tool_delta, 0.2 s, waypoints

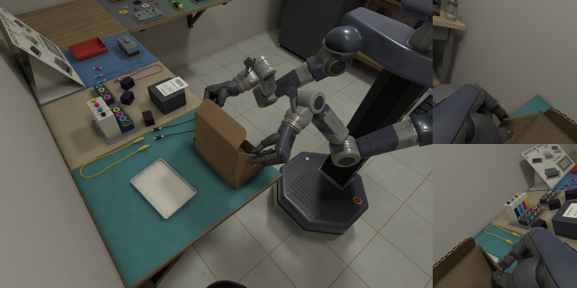R -21 580 581, -36 50 -79, -91 0 42, 0, tips 18 39 124, 16 55 126, 6 45 63, -10 43 56, -22 42 51. L 109 581 409, -86 50 -13, -15 0 99, 0, tips 15 -43 123, 17 -55 126, 7 -45 62, -10 -43 56, -22 -42 51. Base. Camera 1562, 1 78 62, 100 -1 0

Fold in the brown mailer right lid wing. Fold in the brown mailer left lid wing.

R492483503494499504501t499514495i503483494m500500500r500500500l500500500 L493516501507500496501t503489496i502516494m500500500r500500500l500500500
